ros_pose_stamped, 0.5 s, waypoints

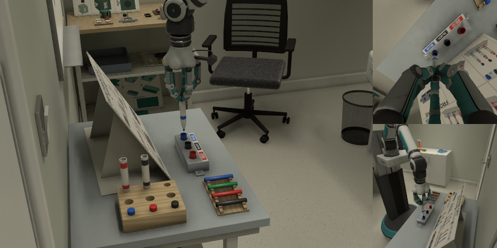R 655 -166 179, 0 0 -100, 97 23 0, 13, tips 0 -12 148, 14 -4 148, 9 13 148, -9 12 148, -12 -4 146. Base. Camera 490 1110 714, 11 -89 -44, -99 -11 -3
pose: {position: {x: 0.6551, y: -0.1656, z: 0.1792}, orientation: {x: -0.620, y: -0.784, z: -0.001, w: 0.002}}
gripper: {position: 0.0131}
thumb: {thumb_x: 0.0000, thumb_y: -0.0121, thumb_z: 0.1475}
index: {index_x: 0.0136, index_y: -0.0045, index_z: 0.1476}
middle: {middle_x: 0.0094, middle_y: 0.0132, middle_z: 0.1479}
ring: {ring_x: -0.0091, ring_y: 0.0123, ring_z: 0.1477}
little: {little_x: -0.0124, little_y: -0.0040, little_z: 0.1461}
base: {forward: 0.0000, left: 0.0000, turn_left: 0.000}

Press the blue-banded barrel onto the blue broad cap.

pose: {position: {x: 0.6542, y: -0.1668, z: 0.1521}, orientation: {x: -0.620, y: -0.784, z: 0.000, w: 0.002}}
gripper: {position: 0.0000}
thumb: {thumb_x: 0.0000, thumb_y: -0.0018, thumb_z: 0.1420}
index: {index_x: -0.0006, index_y: 0.0022, index_z: 0.1393}
middle: {middle_x: -0.0005, middle_y: -0.0017, middle_z: 0.1379}
ring: {ring_x: 0.0025, ring_y: 0.0010, ring_z: 0.1387}
little: {little_x: -0.0026, little_y: -0.0015, little_z: 0.1409}
